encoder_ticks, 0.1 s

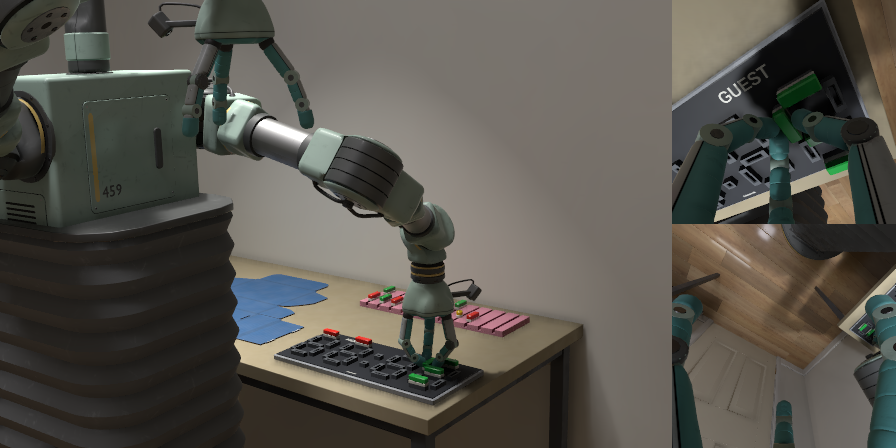R joints 119 23 -78 103 -106 133 129, 382 -66 507, 0 0 -100, 0 100 0, 142, tips 0 -82 147, 71 41 147, -71 41 147. L joints 81 -11 121 108 -49 -74 90, 369 413 36, 0 0 -100, 99 -11 0, 11, tips 0 16 146, 6 -10 143, -8 -10 144. Torso joints 456. Base. Camera 1074 -831 590, -57 79 -21, 81 58 -3
3404,2304,1166,3221,839,3560,3517,142,0,-82,147,71,41,147,-71,41,147,2972,1922,3423,3280,1496,1205,3071,11,0,16,146,6,-10,143,-8,-10,144,456,0,0,2048

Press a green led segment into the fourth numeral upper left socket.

3404,2304,1166,3221,839,3560,3517,142,0,-82,147,71,41,147,-71,41,147,2991,1917,3415,3299,1483,1196,3071,19,0,21,146,13,-12,144,-15,-12,145,456,0,0,2048
